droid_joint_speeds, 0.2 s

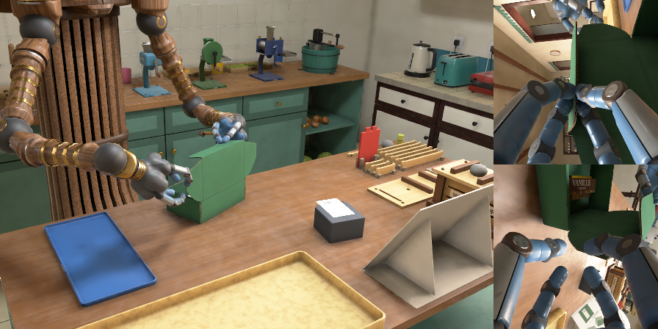R joints 49 54 -66 73 102 -88 -34, 746 -207 170, -6 82 -58, 67 46 58, 40, tips 0 -30 179, 29 0 179, 0 29 179, -29 0 179. L joints 93 28 -107 111 108 -34 -37, 663 72 213, 57 -82 6, -49 -40 -78, 2, tips 0 10 178, 12 0 178, 3 -11 178, -9 0 178. Torso joints 370. Base. Camera 1764 -1063 807, -61 69 -39, 75 67 2

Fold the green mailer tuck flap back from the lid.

[0.00, 0.00, 0.00, 0.00, 0.00, 0.00, 0.00, 0.80, 0.000, 0.000, 0.000, 0.000, 0.000, 0.000, 0.000, 0.000, 0.000, 0.000, 0.000, 0.000, 0.14, -0.48, 0.17, -0.38, 0.33, -0.54, -1.23, 1.00, 0.005, 0.000, 0.000, 0.001, -0.001, 0.005, -0.008, -0.001, 0.006, 0.000, 0.000, 0.000, 0.000, 0.000, 0.000, 0.00]
